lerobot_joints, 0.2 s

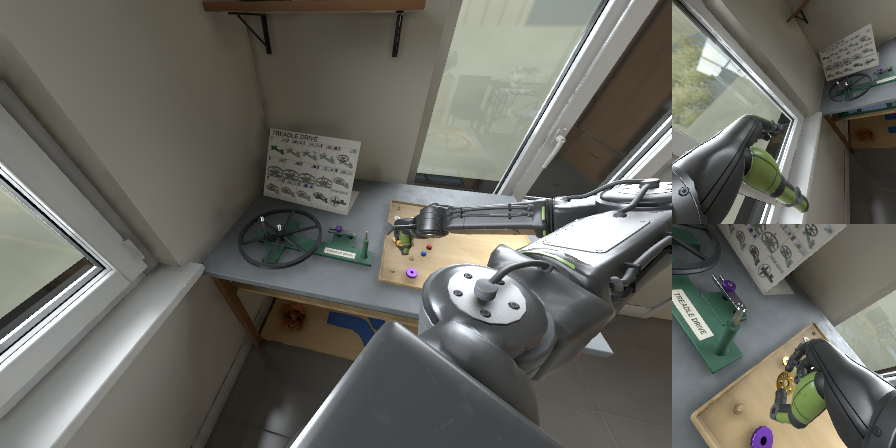R joints 77 116 -110 120 36 -42 74, 254 -569 73, -1 -2 -100, 75 -66 0, 16, tips 17 25 106, 17 68 107, 6 44 67, -10 42 59, -22 41 53. L joints 115 84 -31 130 -54 102 -142, 204 270 500, 24 -11 -97, -86 43 -26, 96, tips 15 12 123, 21 -106 124, 4 -106 125, -13 -107 122, -28 -104 102. Torso joints 401. Base. Head -48 42. Camera 75 -63 617, 50 -55 -67, -74 -67 0
{"right_j1.pos": 77.5, "right_j2.pos": 116.4, "right_j3.pos": -110.4, "right_j4.pos": 119.6, "right_j5.pos": 35.7, "right_j6.pos": -41.6, "right_j7.pos": 74.4, "right_grip.pos": 17, "right_thumb_x.pos": 16.9, "right_thumb_y.pos": 24.8, "right_thumb_z.pos": 106.4, "right_index_x.pos": 17.1, "right_index_y.pos": 68.2, "right_index_z.pos": 107.2, "right_middle_x.pos": 6.3, "right_middle_y.pos": 44.3, "right_middle_z.pos": 66.7, "right_ring_x.pos": -9.7, "right_ring_y.pos": 41.7, "right_ring_z.pos": 59.1, "right_little_x.pos": -21.6, "right_little_y.pos": 40.6, "right_little_z.pos": 53.5, "left_j1.pos": 115.5, "left_j2.pos": 84.4, "left_j3.pos": -30.7, "left_j4.pos": 130.0, "left_j5.pos": -53.9, "left_j6.pos": 102.2, "left_j7.pos": -142.4, "left_grip.pos": 100, "left_thumb_x.pos": 15.1, "left_thumb_y.pos": 12.0, "left_thumb_z.pos": 123.1, "left_index_x.pos": 21.1, "left_index_y.pos": -105.7, "left_index_z.pos": 124.2, "left_middle_x.pos": 4.0, "left_middle_y.pos": -106.2, "left_middle_z.pos": 125.3, "left_ring_x.pos": -12.6, "left_ring_y.pos": -106.9, "left_ring_z.pos": 121.5, "left_little_x.pos": -28.2, "left_little_y.pos": -104.4, "left_little_z.pos": 102.2, "t1.pos": 401.1, "forward.pos": 0.0, "left.pos": 0.0, "turn_left.pos": 0.0, "pan.pos": -47.9, "tilt.pos": 42.0}

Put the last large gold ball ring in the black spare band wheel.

{"right_j1.pos": 75.3, "right_j2.pos": 119.2, "right_j3.pos": -99.0, "right_j4.pos": 123.0, "right_j5.pos": 47.0, "right_j6.pos": -47.2, "right_j7.pos": 66.0, "right_grip.pos": 15, "right_thumb_x.pos": 16.9, "right_thumb_y.pos": 26.5, "right_thumb_z.pos": 105.9, "right_index_x.pos": 17.2, "right_index_y.pos": 65.9, "right_index_z.pos": 106.3, "right_middle_x.pos": 6.3, "right_middle_y.pos": 44.6, "right_middle_z.pos": 67.1, "right_ring_x.pos": -9.6, "right_ring_y.pos": 41.9, "right_ring_z.pos": 59.6, "right_little_x.pos": -21.4, "right_little_y.pos": 40.0, "right_little_z.pos": 54.3, "left_j1.pos": 115.4, "left_j2.pos": 84.3, "left_j3.pos": -30.6, "left_j4.pos": 129.9, "left_j5.pos": -53.9, "left_j6.pos": 102.3, "left_j7.pos": -142.4, "left_grip.pos": 100, "left_thumb_x.pos": 15.0, "left_thumb_y.pos": 12.0, "left_thumb_z.pos": 123.1, "left_index_x.pos": 21.1, "left_index_y.pos": -105.6, "left_index_z.pos": 124.2, "left_middle_x.pos": 4.0, "left_middle_y.pos": -106.2, "left_middle_z.pos": 125.3, "left_ring_x.pos": -12.6, "left_ring_y.pos": -106.9, "left_ring_z.pos": 121.5, "left_little_x.pos": -28.2, "left_little_y.pos": -104.4, "left_little_z.pos": 102.2, "t1.pos": 400.7, "forward.pos": 0.0, "left.pos": 0.0, "turn_left.pos": 0.0, "pan.pos": -47.9, "tilt.pos": 42.0}
